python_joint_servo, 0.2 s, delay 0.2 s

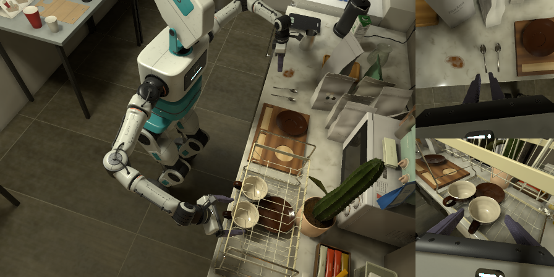R joints 67 79 -69 76 131 -57 -63, 568 -443 99, 57 54 -62, 69 -72 0, 121. L joints 124 75 -110 110 94 -91 47, 443 394 148, 20 5 -98, 23 -97 0, 24. Torso joints 321. Base. Camera 608 -906 1238, -22 53 -82, 89 46 6
right.servo_j([1.176, 1.377, -1.203, 1.318, 2.278, -0.990, -1.092])
right.gripper.move(0.121)
left.servo_j([2.168, 1.301, -1.917, 1.917, 1.641, -1.594, 0.822])
left.gripper.move(0.024)
torso.move(0.321)
base.move(0.000, 0.000, 0.000)

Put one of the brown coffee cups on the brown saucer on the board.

right.servo_j([1.129, 1.299, -1.215, 1.295, 2.260, -0.909, -1.099])
